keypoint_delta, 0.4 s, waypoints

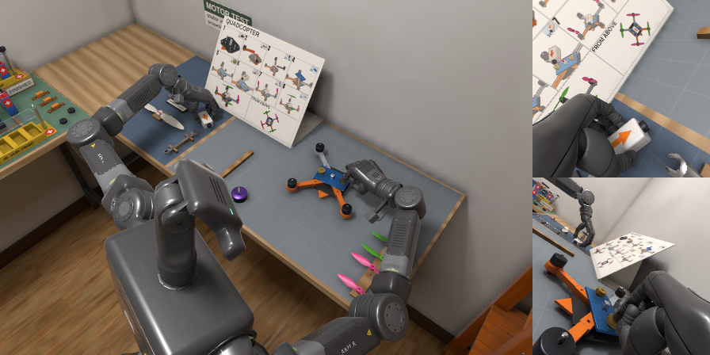R 232 889 756, -34 79 50, -46 -61 65, 0, tips 21 44 80, 17 51 125, 6 43 74, -10 40 66, -22 39 60. L -216 914 1060, 0 100 0, -93 0 -38, 28, tips 17 -26 124, 20 -70 125, 4 -69 125, -13 -67 122, -28 -67 109. Base. Camera 935, 0 76 65, 100 0 0

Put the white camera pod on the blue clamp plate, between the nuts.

R498514503500502495500502496t500500500i500499499m500500500r500500500l500499500 L501494500513500505487500495t497491498i500508499m501503500r500503499l500501500 B500500500
